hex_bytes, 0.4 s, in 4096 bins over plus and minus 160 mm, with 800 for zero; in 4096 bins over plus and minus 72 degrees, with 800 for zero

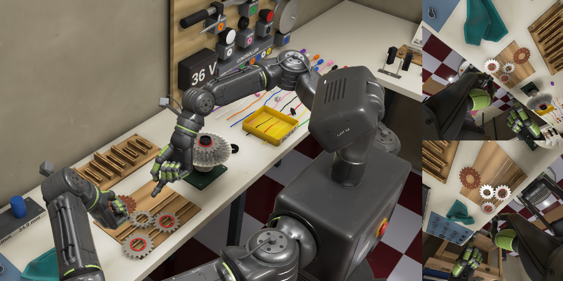R -99 855 889, -60 20 -77, 23 97 7, 0, tips 33 78 95, 28 110 122, 5 41 64, -10 37 59, -22 37 54. L -146 858 828, 68 24 69, 14 -97 20, 0, tips 32 -78 94, 29 -110 121, 5 -40 64, -10 -37 59, -22 -38 55. Base. Camera 1067, 3 63 77, 100 -5 0

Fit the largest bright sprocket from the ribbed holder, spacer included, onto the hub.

86BBCA99F800800800FFF8008008008008008008008008008008008008008008008013FE8347C384B78AFFF800800800800800800800800800800800800800800800800800800
